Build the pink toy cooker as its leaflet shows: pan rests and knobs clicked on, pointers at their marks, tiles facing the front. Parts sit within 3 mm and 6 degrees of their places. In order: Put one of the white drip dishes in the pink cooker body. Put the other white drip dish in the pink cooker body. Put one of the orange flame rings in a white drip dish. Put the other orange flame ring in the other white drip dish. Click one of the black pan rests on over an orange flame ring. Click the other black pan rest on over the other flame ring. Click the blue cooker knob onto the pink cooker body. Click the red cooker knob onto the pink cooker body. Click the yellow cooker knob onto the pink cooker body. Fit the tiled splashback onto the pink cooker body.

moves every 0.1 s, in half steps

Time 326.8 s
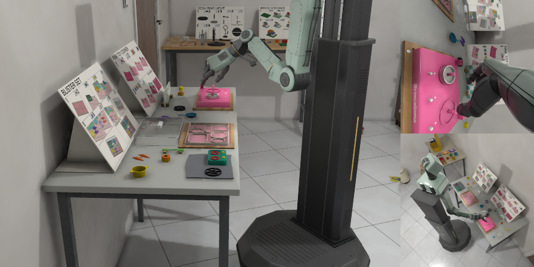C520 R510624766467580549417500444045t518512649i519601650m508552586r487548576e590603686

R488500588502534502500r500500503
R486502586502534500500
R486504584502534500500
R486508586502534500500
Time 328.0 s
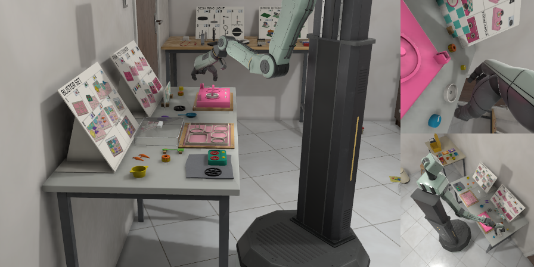C520 R504633818509580559401500515056t520505649i519607650m508552589r487548579e574595711

R498512502502506500500
R500504498502502500500
hold
hold
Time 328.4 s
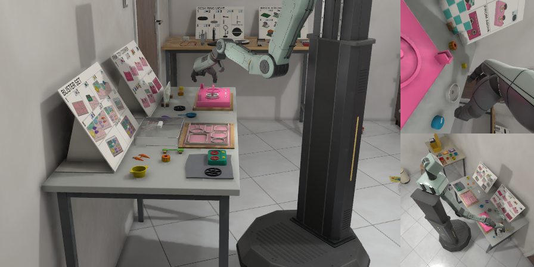C520 R503636818512580559402500520056t520505649i519607650m508552589r487548579e573596711

hold
R500514500t500503500i500497500
R502526500t500505500i500496500
R502528498i500496500
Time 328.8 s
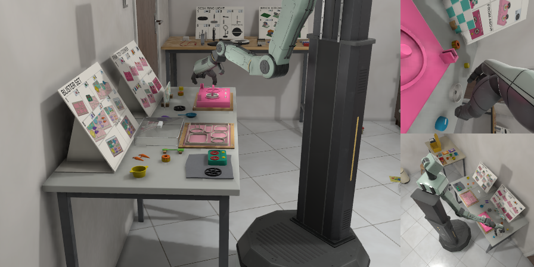C520 R504640818512580559402500519051t520508649i519604650m508552589r487548579e574596710

R502526498t499504500i500496500
R500526498t499504500i500496500
R500524500t500504500i500495500
R500516500t500504500i500495500
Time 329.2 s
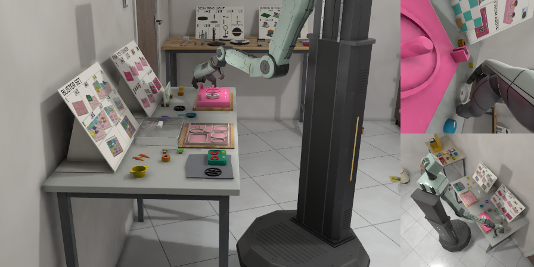C520 R504645818512580559402500519044t519512649i519599650m508552589r487548579e574596710

R500508500t500504500i500495500
Rt500504500i500495500
Rt501504500i500495500
Rt501504500i500495500
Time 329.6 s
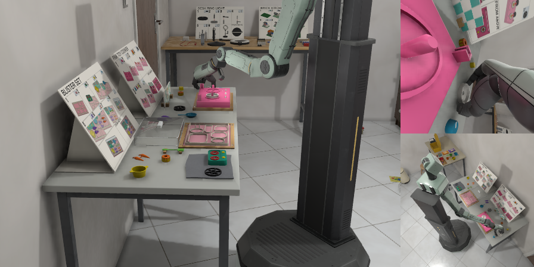C520 R504645818512580559402500519038t519516649i519594650m508552589r487548579e574596710

Rt501504500i500495500
Rt500504500i500495500
Rt500504500i500494500
Rt500501500i500498500
Rt501505499i501494499m500500499r500500499
Rt501509499i501491498m500500496r500500496
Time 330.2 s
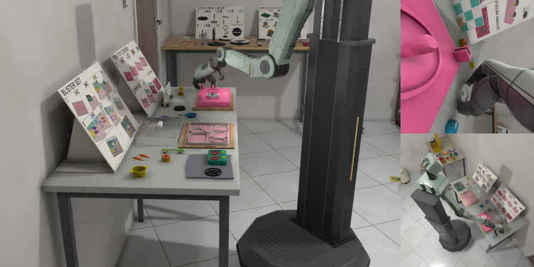C520 R503645818512580559402500519033t519518649i519589650m508552589r487548579e574596710

Rt501511499i501490498
R502502500t501512499i501489498m500500496r500500496
Rm500500496r500500497
Rm500500496r500500497
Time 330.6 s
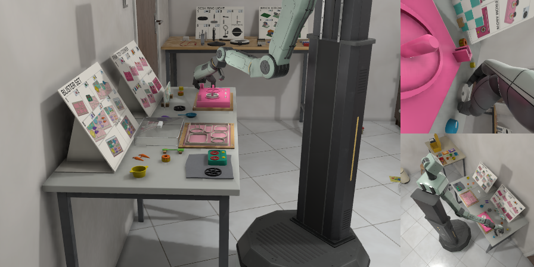C520 R504646818512580559402500519032t519519649i519588650m508552583r487548574e574596710

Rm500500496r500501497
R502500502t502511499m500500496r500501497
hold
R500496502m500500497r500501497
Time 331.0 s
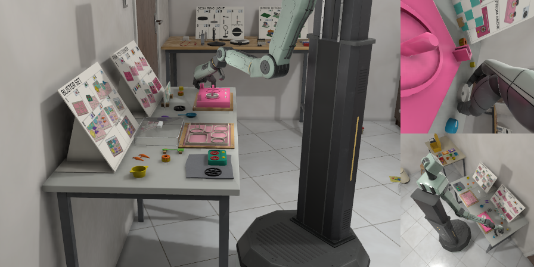C520 R504646818512580559402500519032t519519649i519588650m508552579r487549571e574596710

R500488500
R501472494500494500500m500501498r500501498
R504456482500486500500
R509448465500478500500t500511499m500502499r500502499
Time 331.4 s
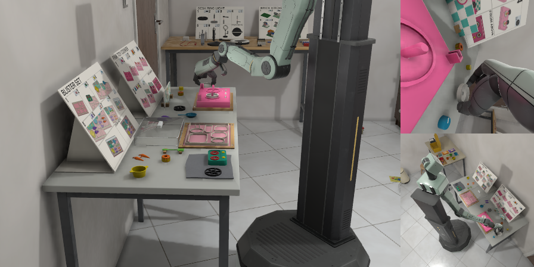C520 R504638815507580560401500512032t520520649i519588650m508553576r487550568e575596709

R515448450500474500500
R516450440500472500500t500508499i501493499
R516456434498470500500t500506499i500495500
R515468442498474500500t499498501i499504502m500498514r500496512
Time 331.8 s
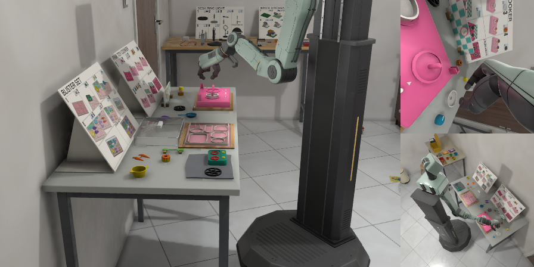C520 R507628802494579560400500490013t520533647i521575648m508554576r487552568e581599702

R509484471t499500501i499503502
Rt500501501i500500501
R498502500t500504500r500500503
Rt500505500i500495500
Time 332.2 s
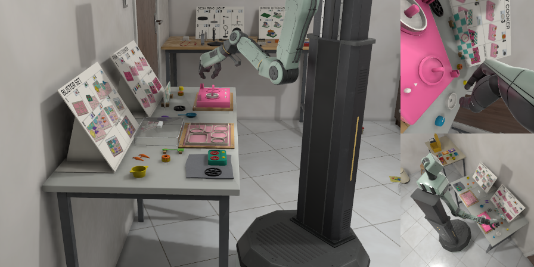C520 R508627800492580560401500487013t520533648i521577650m508552590r487548579e582600701

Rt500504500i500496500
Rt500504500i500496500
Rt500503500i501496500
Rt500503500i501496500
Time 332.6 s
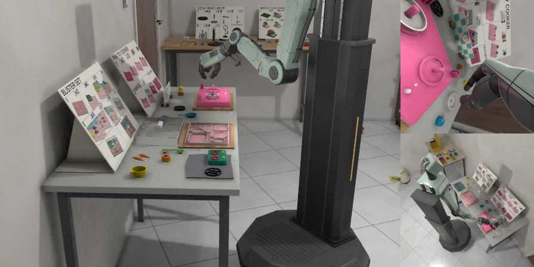C520 R508627800492580560401500487005t520538648i521572650m508552590r487548579e582600701

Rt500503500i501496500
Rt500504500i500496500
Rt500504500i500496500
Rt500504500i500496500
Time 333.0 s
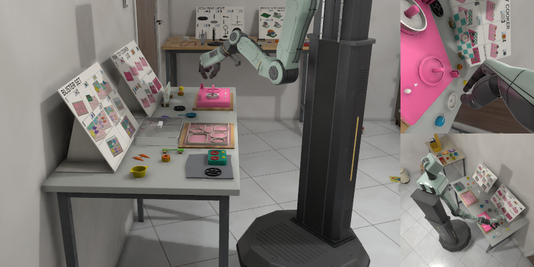C520 R508627800492580560401500487000t520542648i522567650m508552590r487548579e582600701

Rt500504500i501496500
Rt500504500i501496500
Rt499504500
R500500502500502500500t500496500i499507500
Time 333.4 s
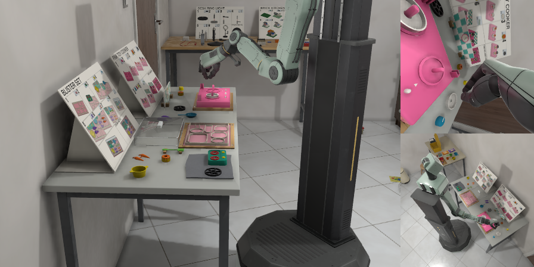C520 R508627800492580560401500488000t520546649i523564650m508552590r487548579e582600701

R499502508500508500500t499492500i498511500
R497504512500512500500t500488500i498514500
R495504511500512500500t500488500i498513500
R497504510502512500500t500488500i498512500
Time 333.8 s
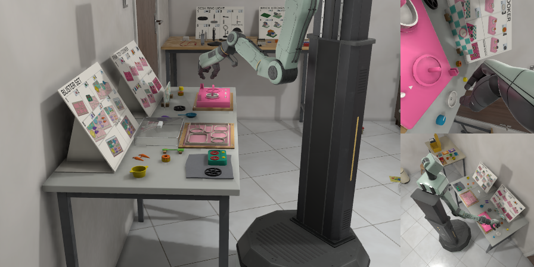C520 R507628802497580560400500496013t519533649i520579650m508552590r487548579e581600701

R497504512502512500500t500489500i499511500
R497504512500514500500t500489500i499511500
R497504512500514500500t500488500i500511500
R497506510500512500500t500488500i500512500
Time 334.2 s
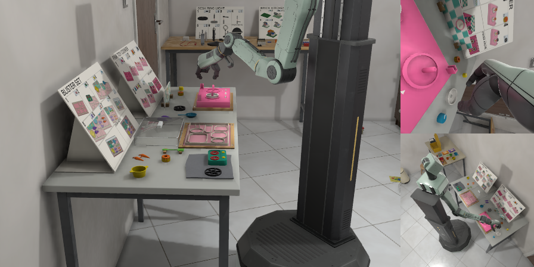C520 R507629805504580560400500506034t519520649i519593650m508552590r487548579e580599702

R497506510500512500500t500488500i500511500
R497506510500512500500t500488500i500511500
R497504512502512500500t500491500i500509500
R497504512502512500500
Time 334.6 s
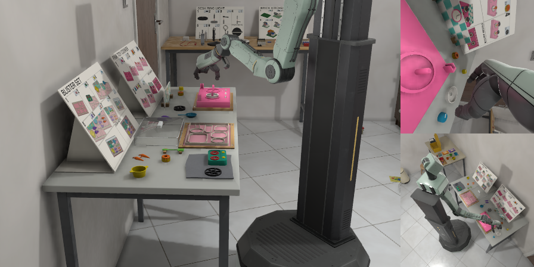C520 R506630808509580560401500516054t519506649i519606650m508552590r487548579e578599702

R497506510500512500500
R497506510500512500500t500499500
R495506513500512500500
R497506510500512500500
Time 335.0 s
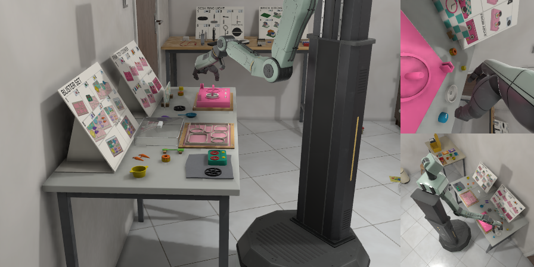C520 R506632810515580558403500525056t519505649i519607650m508552590r487548579e576598704

R497506510500512500500
R497506510500514500500
R497508510500514500500
R497508510502512500500
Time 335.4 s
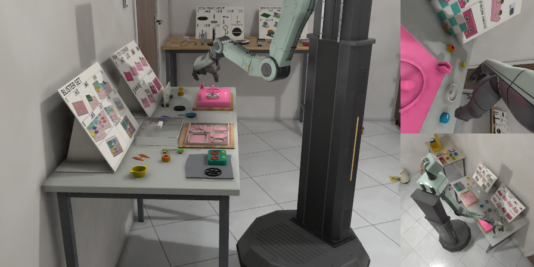C520 R505633813521580556406500535056t519505649i519607650m508552590r487548579e574597705

R497510508502512500500
R499510506500512500500
R498510504500512500500
R498508502500508500500
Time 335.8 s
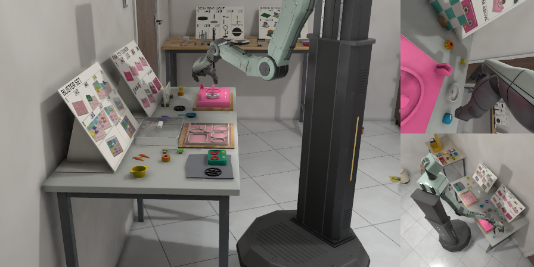C520 R505636814526580554410500544056t519505649i519607650m508552590r487548579e572597706

hold
hold
R500500500
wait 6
R500500498
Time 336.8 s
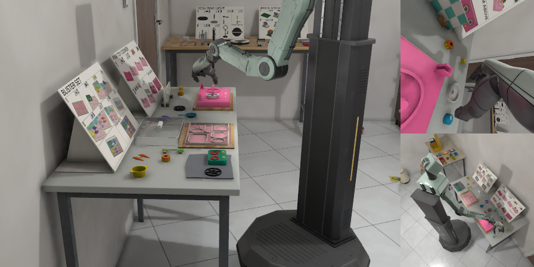C520 R505636814526580554410500544056t519505649i519607650m508552590r487548579e572597706

hold
hold
hold
R500512500t500504500i500498500
R500524500t500505500i500497500
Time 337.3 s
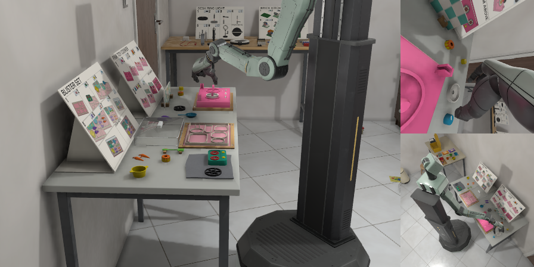C520 R505637814526580554410500544055t519505649i520607650m508552590r487548579e572597706

R500528500t500505500
R500526500t500505500i500497500
R500524500t500504500i500497500
R500522500t500504500i500497500
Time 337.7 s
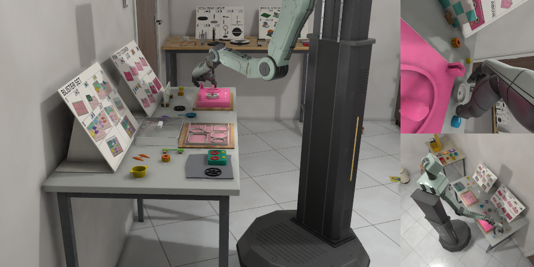C520 R505643814526580554410500544047t519511649i520603650m508552590r487548579e572597706

R500516500t500504500i500497500
R500508500t500504500i500497500
Rt500504500i500496500
R502500500t500504500
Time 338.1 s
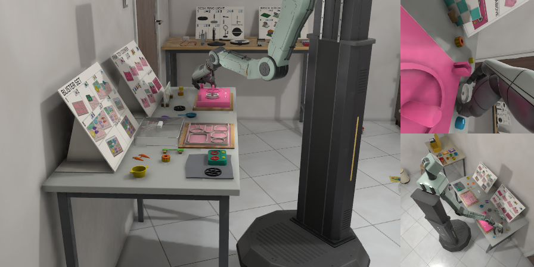C520 R505645814526580554410500544041t519516649i520599650m508552590r487548579e572597706

Rt500504500i500496500
Rt500504500i500496500
Ri500496500
Rt500503500i500495500
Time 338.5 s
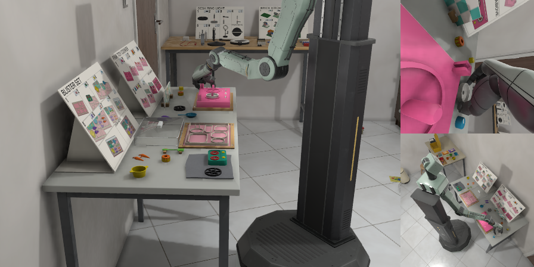C520 R505645814526580554410500544034t519520649i520595650m508552590r487548579e572597706

Rt500503500i500495500
Rt500503500i500494500
R500498500t500502500i500497500m500500499
R500490500t501506499i501494499m500500497r500501498
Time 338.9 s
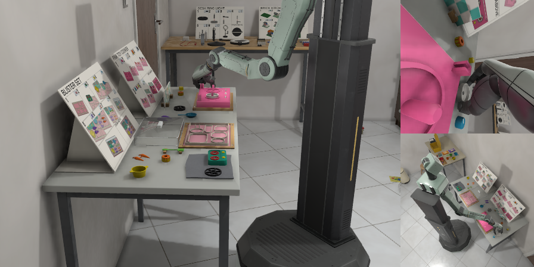C520 R505645814526580554410500544032t519521649i519592651m508552589r487548579e572597706

R500480498t501510498i501490498m500499496r500500496
R501462494500498500500m500500496
R503446486500494500500t501511499i501489499m500500496r500500496
R509436465500492500500i501490499m500500496r500500497
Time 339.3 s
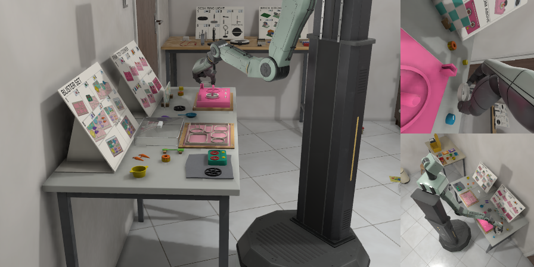C520 R506635812524580555409500541031t519522648i519591650m508552584r487548575e573597705

R513434443500492500500m500500496r500500497
R515444424500494498500m500500496r500501497
R518460414498494498500
R519474408498494498500m500500496r500501497
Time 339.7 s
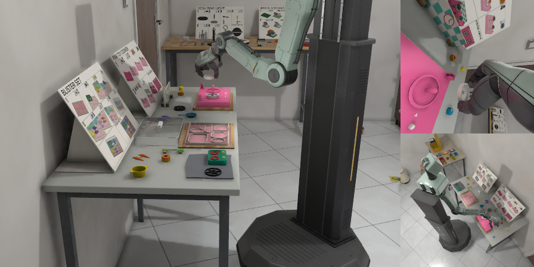C520 R509624794521580556407500536031t520522649i519591650m508552580r487549571e579601695

R519484408500494500500
R518494418500492500500t500511498m500501497r500501497
R516502432498492498500
R510510455498494498500
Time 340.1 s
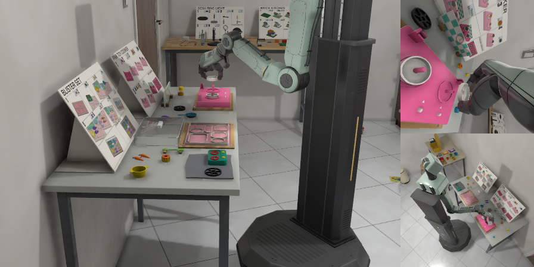C520 R513623778518580558405500530031t519522649i519591650m508553576r487550568e589603683

R506514477498494500500i501489498m500501499r499502499
R501512492
R500504498
hold
hold
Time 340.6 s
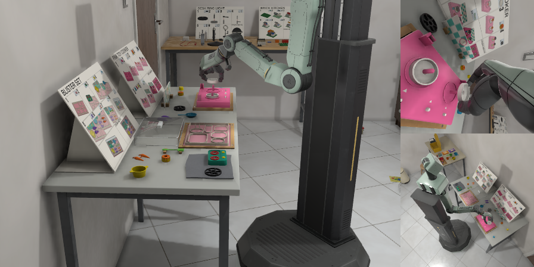C520 R513624776517580558404500528031t519522648i519591650m508554576r486552567e591603681

hold
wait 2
R502510500
R502520500
R502520500
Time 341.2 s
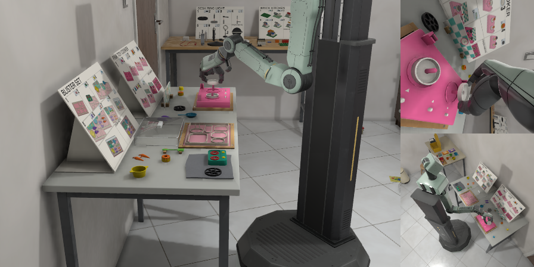C520 R513627776517580557404500528031t519522648i519591650m508554576r486552567e592603680

R502518500
R500522500
R500526500
R500524500
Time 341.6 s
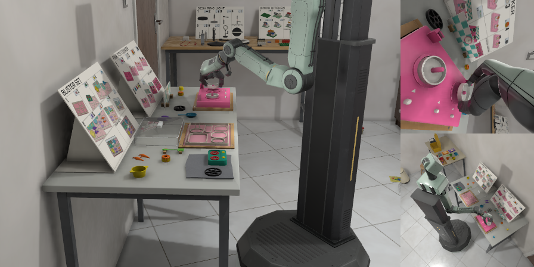C520 R513631776517580557404500528031t519522648i519591650m508554576r486552567e593603679

R500522500
R500516500
R500510500
hold
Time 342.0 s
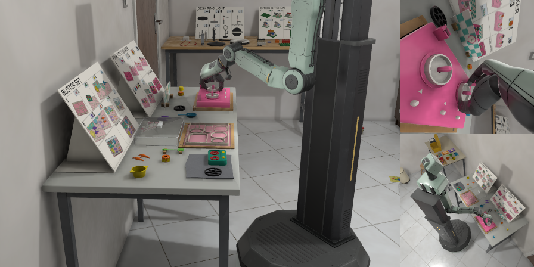C520 R513635776517580557404500528031t519522648i519591650m508554576r486552567e593603679

R500502500
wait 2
R500500500t500508499i501492499
R500498500t500503500i500497500
R500496500t500499500i500501500
R500494500
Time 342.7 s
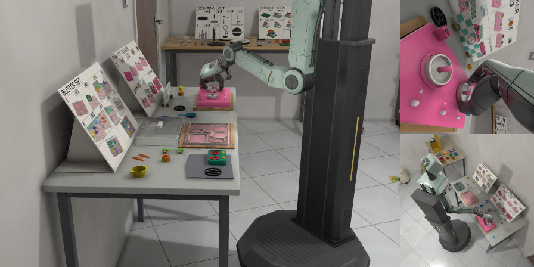C520 R513635776517580557404500528033t519521649i519592650m508554576r486552567e593603679

R500488500t500499500i500501500
R498480500500498498500t500499500i500501500
R490466505502490500500
R477456512502480500500
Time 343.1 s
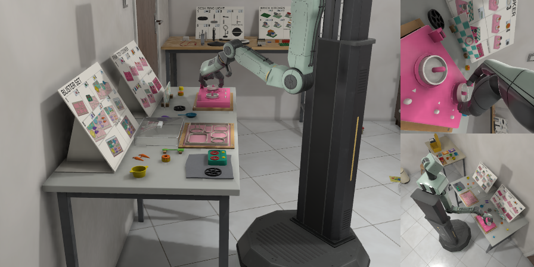C520 R513632776516580558403500526035t519519649i519593650m508554576r486552567e592603680

R450462525500472500500m500499504r500498503
R423474537498466500500m500498508r501497507
R410490545498464500500t501500500i501500500m500498509r501497508
R408502545500464500500m500499508r501498508
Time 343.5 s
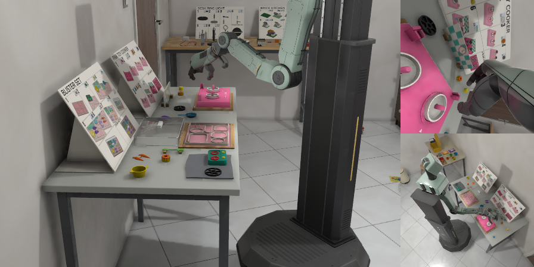C520 R496625784501580560400500500034t519519649i519593650m508552583r487549573e581601692

R412514543500464500500m500500506r500499506
R417522540498462502500
R433530534498462502500
R452536527500466502500m500501501
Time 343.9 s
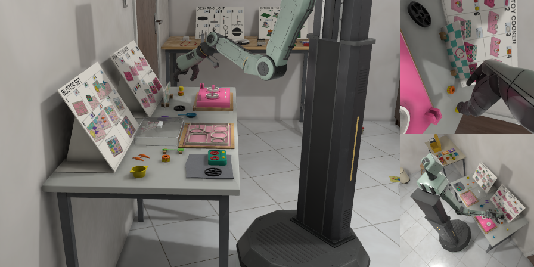C520 R478629793484580558404501472034t519519649i520593650m508552589r487548579e569596707

R475534514500474502500
R492526505500484502500
R500514500
hold
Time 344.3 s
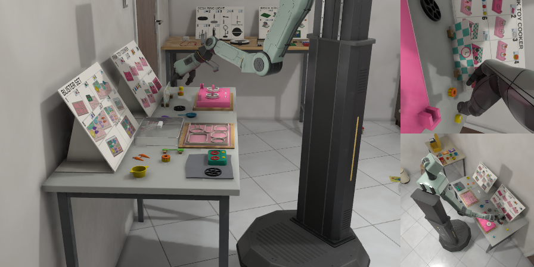C520 R474635795476580555408500460035t519519649i520593650m508553589r487548579e567593712

R500502500
hold
hold
hold
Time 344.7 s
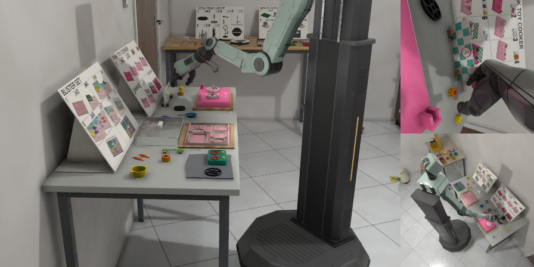C520 R474635795476580555408500460035t519519649i520593650m508553589r487548579e567593712

R500512500t500503500i500497500
R500526500t500505500i500495500
R500530500
R502528500t500504500i500495500
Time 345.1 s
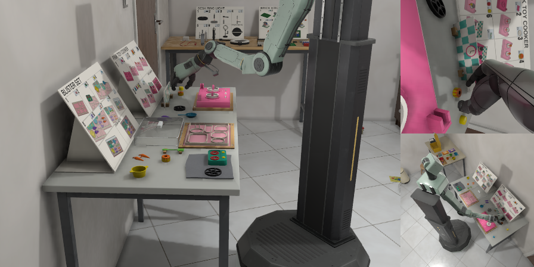C520 R474640795476580555408500460028t519524649i520589650m508553589r487548579e567593712

R502526500500498500500t500504500i500495500
R500522500
R500516500t500504500i500495500
R500508498t500504500i500495500
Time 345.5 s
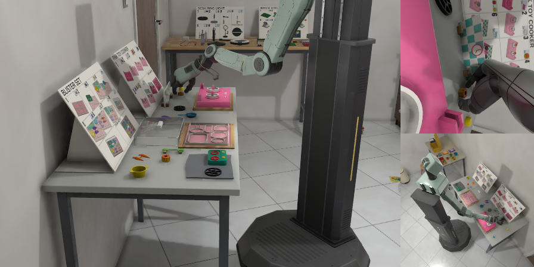C520 R474644795476580555409500459021t520528649i520583650m508553589r487548579e567593712

Rt500504500
Rt500504500i501495500
Rt500504500i501495500
Rt500504500i501495500
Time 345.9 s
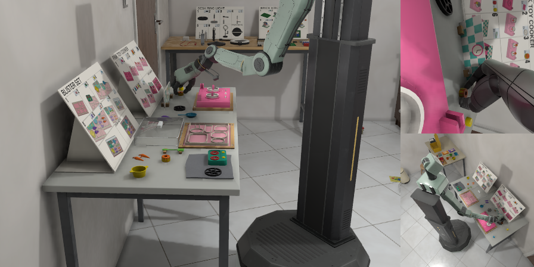C520 R474645795475580555409500459014t520532649i521578650m508553589r487548579e567593712

Rt499505500i500495500
Rt500501500i500499500
Rt500504499i500496499m500500499
Rt501508498i501492498m500500496r500500497
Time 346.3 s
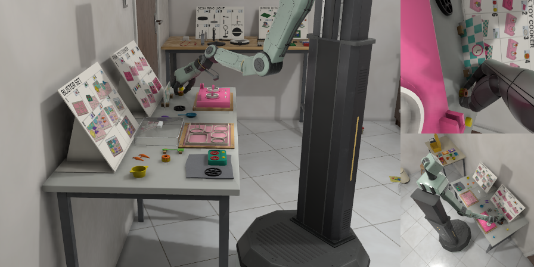C520 R474644795475580555409500459013t519533649i521577650m508553589r487548579e567593712

Rt501510497i501490497r500500496
R500492500m500500496
R502480500t501511497i502489497m500500496r500500497
R512464495t501511498m500500496r500500497
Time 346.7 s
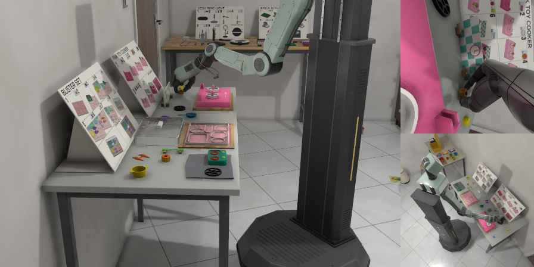C520 R474641795475580555409500459011t520534648i521575650m508553583r487548575e567594712

R523452490m500500496r500500497
R538446482m500500496r500501497
R552446475r500501497
R561454470m500500497r500501497
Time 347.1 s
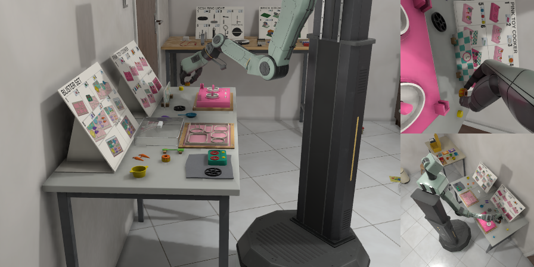C520 R484630790475579555409500459011t520534649i521575650m509553579r487549571e573597707

R565460470m500500497r500501497
R567464469
R567466467
R569472467m500501499r500502499
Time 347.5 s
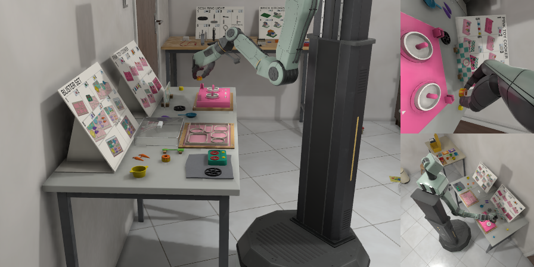C520 R499622783475579555409500459011t519534649i521575650m509553576r487550568e581600699

R571480467
R567494469
R558508474
R537518484
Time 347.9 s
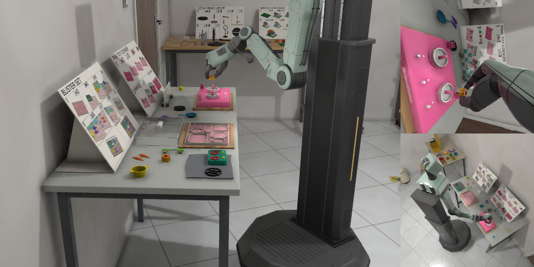C520 R512621777475579555409500459011t520534649i521575650m509554576r487552568e588602690

R513520493
R504514498
hold
hold
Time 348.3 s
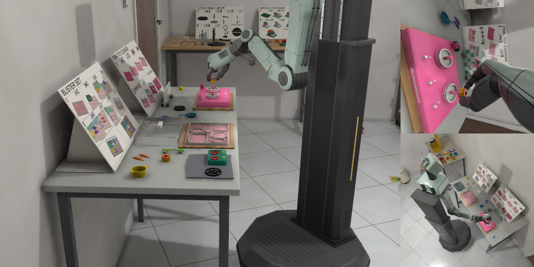C520 R513624776475580555409500459011t520534649i521575650m509554576r487552568e590603688

hold
hold
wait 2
R500508500
R500516500
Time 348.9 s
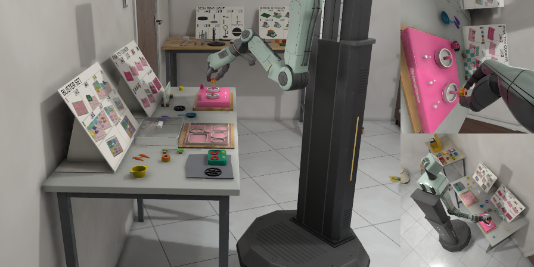C520 R513624776475580555409500459011t520534649i521575650m509554576r487552568e590603688

R500518500
R500518500
R500520500
R500522500
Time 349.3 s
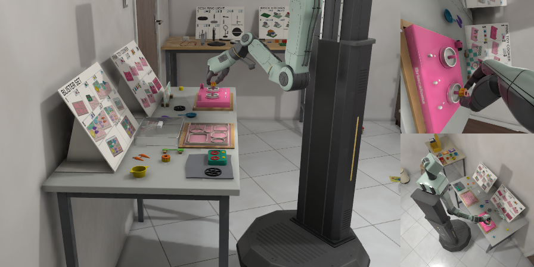C520 R513629776475580555409500459011t520534649i521575650m509554576r487552568e590603687

R500522500
R500518500
R500512500
R502506498
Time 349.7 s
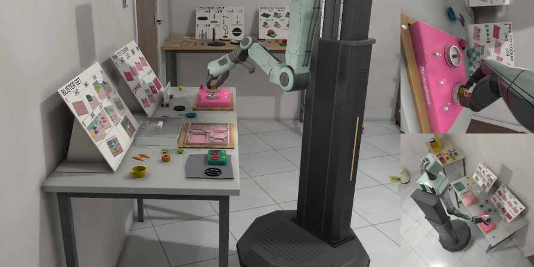C520 R513632776475580555409500459011t519534649i521575650m509554576r487552568e590603686

Rt503511497
R500504500
hold
Rt505510498i501490497
